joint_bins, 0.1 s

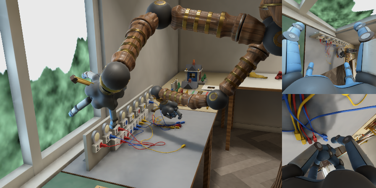R joints -38 36 67 75 -72 -93 93, 624 -406 59, -31 -56 -77, -36 -68 64, 0, tips 0 17 154, 22 0 179, 0 -24 110, -23 0 178. L joints -5 103 112 104 -61 -114 57, 704 455 439, 61 -61 -51, 56 -13 82, 195, tips 0 110 179, 110 0 179, 0 -110 179, -110 0 179. Torso joints 423. Base. Camera 186 1276 747, 37 -88 -29, -93 -38 -3

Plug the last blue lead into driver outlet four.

129 128 128 126 128 129 130 0 128 128 127 128 128 128 128 128 128 128 128 128 128 128 128 128 128 128 128 255 128 128 128 128 128 128 128 128 128 128 128 128 128 128 128 128
